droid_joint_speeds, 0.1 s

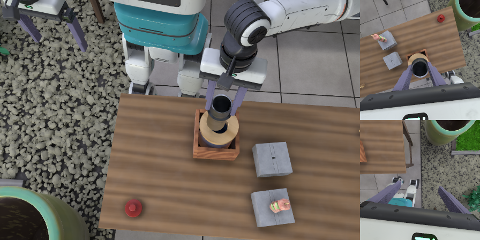R joints -42 129 75 121 -53 95 -112, 319 -200 1136, 0 0 -100, 0 -100 0, 128. L joints 135 58 -107 111 -68 96 -129, 413 271 1140, 15 -1 -99, 0 -100 1, 51. Torso joints 379. Base. Camera 720 239 1770, -36 -9 -93, -23 97 0

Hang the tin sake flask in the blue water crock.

[-0.01, 0.00, 0.00, 0.00, -0.01, -0.01, 0.00, 0.00, -0.01, 0.16, -0.16, 0.21, -0.12, -0.14, 0.00, 0.72, 0.002, 0.000, 0.000, 0.00]
